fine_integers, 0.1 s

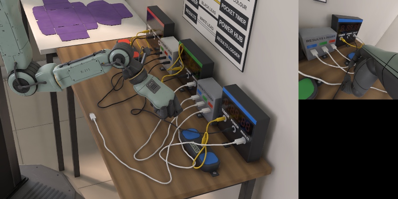R 582 189 836, 9 31 -95, 97 -25 1, 14, tips 22 33 128, 23 80 130, 8 52 88, -13 49 77. Base. Camera 1005 -902 1702, -34 75 -57, 90 43 4
58185,18898,83587,-23117,-17910,-3852,1370,2154,3310,12847,2304,7976,13035,785,5203,8767,-1341,4934,7745,0,0,0

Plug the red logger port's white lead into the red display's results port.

53682,16655,83120,-20597,-20239,-3568,1369,2167,3314,12847,2275,7967,13089,739,5234,8905,-1345,4872,7894,-1,0,2
